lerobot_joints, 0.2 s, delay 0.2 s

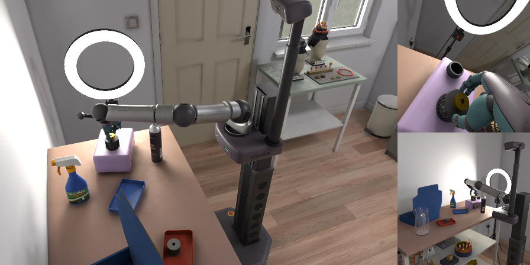R joints -17 72 -69 47 26 86 88, 666 -163 1176, 0 1 -100, -38 -93 -1, 49, tips 15 15 124, 24 79 126, 6 78 125, -10 40 60, -22 39 55. Torso joints 873. Base. Camera 736 1144 2120, -30 -75 -59, -93 36 2
{"j1.pos": -17.4, "j2.pos": 71.8, "j3.pos": -69.3, "j4.pos": 47.4, "j5.pos": 26.1, "j6.pos": 86.1, "j7.pos": 88.0, "grip.pos": 51, "thumb_x.pos": 15.0, "thumb_y.pos": 14.6, "thumb_z.pos": 124.4, "index_x.pos": 23.8, "index_y.pos": 78.9, "index_z.pos": 125.6, "middle_x.pos": 6.0, "middle_y.pos": 78.5, "middle_z.pos": 125.4, "ring_x.pos": -9.8, "ring_y.pos": 40.3, "ring_z.pos": 60.4, "little_x.pos": -21.5, "little_y.pos": 39.4, "little_z.pos": 54.7, "t1.pos": 872.8, "forward.pos": 0.0, "left.pos": 0.0, "turn_left.pos": 0.0}

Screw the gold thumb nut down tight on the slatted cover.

{"j1.pos": -24.7, "j2.pos": 54.8, "j3.pos": -58.2, "j4.pos": 77.3, "j5.pos": 25.2, "j6.pos": 40.5, "j7.pos": 35.6, "grip.pos": 51, "thumb_x.pos": 14.9, "thumb_y.pos": 14.3, "thumb_z.pos": 124.4, "index_x.pos": 23.9, "index_y.pos": 79.6, "index_z.pos": 125.6, "middle_x.pos": 6.6, "middle_y.pos": 78.5, "middle_z.pos": 125.4, "ring_x.pos": -9.8, "ring_y.pos": 40.1, "ring_z.pos": 65.2, "little_x.pos": -21.6, "little_y.pos": 39.6, "little_z.pos": 57.8, "t1.pos": 873.4, "forward.pos": 0.1, "left.pos": -0.1, "turn_left.pos": 0.0}
